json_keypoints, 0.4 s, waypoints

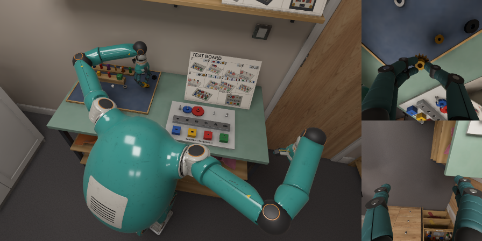R 272 -555 1013, 0 0 -100, 89 46 0, 126, tips 0 -75 146, 12 74 147, -12 74 147. L 466 296 918, -1 -1 -100, 95 -33 -1, 11, tips 0 13 145, 12 -15 146, -12 -14 146. Base. Camera -286 -327 1824, 54 25 -80, 49 -87 5
{"right": {"points": [271.8, -555.1, 1133.5, 206.7, -588.4, 1013.5, 336.6, -521.4, 1013.4], "thumb": [0.0, -74.9, 145.6], "index": [11.5, 73.7, 146.7], "middle": [-11.5, 73.7, 146.7]}, "left": {"points": [467.4, 296.3, 1037.6, 480.6, 290.5, 917.5, 451.5, 300.5, 917.7], "thumb": [0.0, 13.2, 144.5], "index": [11.5, -15.5, 145.7], "middle": [-11.5, -13.8, 145.8]}, "base": [0.0, 0.0, 0.000]}

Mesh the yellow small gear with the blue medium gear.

{"right": {"points": [271.8, -555.5, 1133.4, 206.8, -588.6, 1013.4, 336.7, -521.7, 1013.5], "index": [11.5, 73.6, 146.8], "middle": [-11.5, 73.6, 146.8]}, "left": {"points": [480.5, 148.9, 1036.8, 489.4, 145.2, 916.8, 470.3, 151.0, 916.9], "thumb": [0.0, -1.6, 137.7], "index": [11.5, -3.5, 141.1], "middle": [-11.5, -2.8, 141.8]}}
